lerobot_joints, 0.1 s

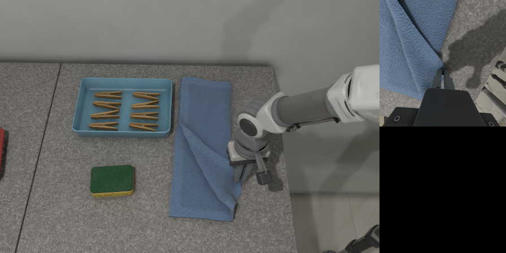R joints 45 52 -23 97 33 36 38, 273 -456 16, 3 -2 -100, -82 57 -4, 6. Torso joints 368. Camera 669 -232 884, -39 -39 -83, -71 70 1
{"j1.pos": 44.9, "j2.pos": 52.1, "j3.pos": -23.0, "j4.pos": 96.6, "j5.pos": 33.2, "j6.pos": 36.4, "j7.pos": 38.4, "grip.pos": 7, "t1.pos": 368.3}

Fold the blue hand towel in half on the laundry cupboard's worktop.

{"j1.pos": 44.5, "j2.pos": 52.6, "j3.pos": -23.3, "j4.pos": 96.0, "j5.pos": 32.9, "j6.pos": 36.8, "j7.pos": 39.0, "grip.pos": 0, "t1.pos": 368.1}
